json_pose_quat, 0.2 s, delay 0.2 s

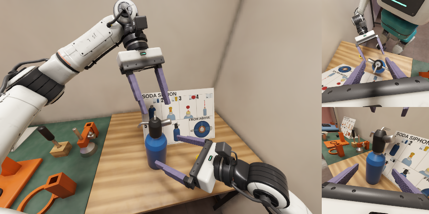R 384 53 168, 34 83 -44, 93 -38 0, 128. L 418 117 342, -32 -41 -86, -78 63 -1, 76. Base. Camera 154 24 543, 77 23 -60, 28 -96 0
{"right": {"position": [0.384, 0.053, 0.168], "rotation": [0.294, -0.705, -0.473, -0.439], "gripper": 0.128}, "left": {"position": [0.418, 0.117, 0.342], "rotation": [0.239, 0.414, -0.870, 0.119], "gripper": 0.076}, "base": [0.000, 0.000, 0.000]}

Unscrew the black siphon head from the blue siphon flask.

{"right": {"position": [0.384, 0.053, 0.167]}, "left": {"position": [0.412, 0.122, 0.334], "rotation": [0.162, 0.128, -0.978, 0.027]}}
